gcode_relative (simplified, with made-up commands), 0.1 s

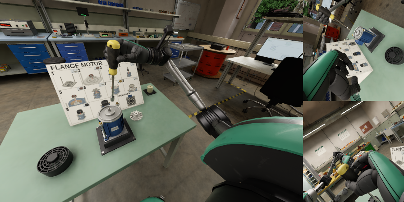R 462 -137 397, -54 84 -8, 78 54 31, 25, tips 17 25 124, 21 65 126, 4 64 124, -12 60 120, -27 61 109. L 520 231 306, 38 -5 -93, 10 100 -1, 7, tips 17 -31 107, 18 -63 108, 7 -43 74, -10 -40 66, -22 -39 60. Base. Head -33 32. Camera 137 -49 491, 62 -47 -63, -55 -83 8

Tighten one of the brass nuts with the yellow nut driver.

T1 G91 G1 X2.3 Y-11.8 Z-8.1 A1.5 B-1.2 C-1.7 S9.8
T1 M100 (index) -0.1 -1.3 -1.1
